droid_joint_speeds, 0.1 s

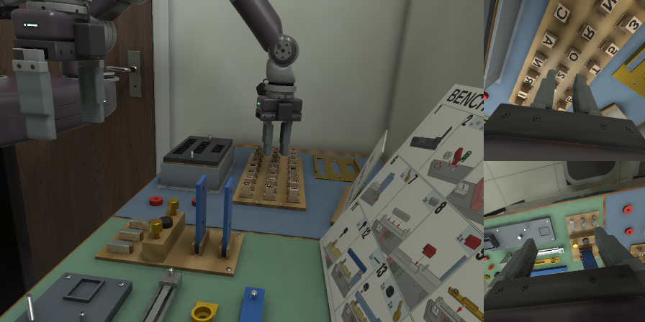R joints 10 -7 17 136 0 35 -10, 280 -226 200, 0 0 -100, -1 100 0, 94. L joints -2 44 16 80 0 41 -67, 525 172 76, -1 0 -100, 93 36 -1, 30. Torso joints 698. Base. Camera 551 -617 292, -12 95 -30, 99 15 5

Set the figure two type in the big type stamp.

[0.00, 0.00, 0.00, 0.00, 0.00, 0.00, 0.00, 0.00, -0.03, 0.03, 0.06, 0.02, -0.01, -0.16, -0.90, 0.74, 0.000, 0.000, 0.000, 0.00]
